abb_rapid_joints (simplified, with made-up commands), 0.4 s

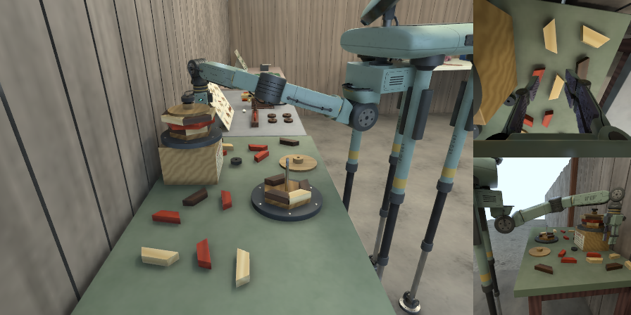R joints 0 110 94 61 70 97 -49, 760 -334 132, -1 0 -100, -23 -97 0, 47. Torso joints 608. Base. Camera 943 905 531, -23 -88 -42, -96 27 -4
MoveAbsJ [0.1,110.0,93.9,61.5,70.0,96.6,-48.9], v10, fine, tool0;
g_MoveTo 47.1;
Set_torso [608.2];
Set_base [0.0,0.0,0.0];

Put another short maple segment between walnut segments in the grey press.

MoveAbsJ [7.5,103.0,99.0,45.9,74.7,92.5,-45.0], v300, fine, tool0;
Set_base [-0.1,0.2,0.0];
